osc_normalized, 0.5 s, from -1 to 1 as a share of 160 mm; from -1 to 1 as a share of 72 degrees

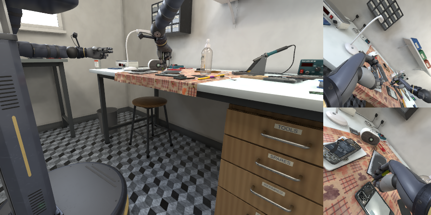R 586 -109 817, 17 7 -98, 92 35 19, 2, tips 14 38 124, 24 57 125, 5 55 123, -10 42 57, -22 41 52. L 469 231 905, 29 -96 0, -96 -29 0, 35, tips 15 -22 124, 24 -72 125, 6 -72 125, -10 -40 66, -22 -39 59. Base. Camera -222 -693 856, 77 56 -29, 59 -81 0

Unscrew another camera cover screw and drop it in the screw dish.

[0.005, -0.008, 0.000, 0.001, -0.001, 0.319, 1.00, 0.000, 0.000, 0.000, 0.000, 0.000, 0.000, 0.000, 0.000, 0.000, 0.000, 0.000, 0.000, 0.000, 0.000, 0.000, 0.000, 0.000, 0.000, 0.000, 0.000, 0.000, 0.28, 0.000, 0.000, 0.000, 0.000, 0.000, 0.000, 0.000, 0.000, 0.000, 0.000, 0.000, 0.000, 0.000, 0.000, 0.000, 0.000, 0.000, 0.000]
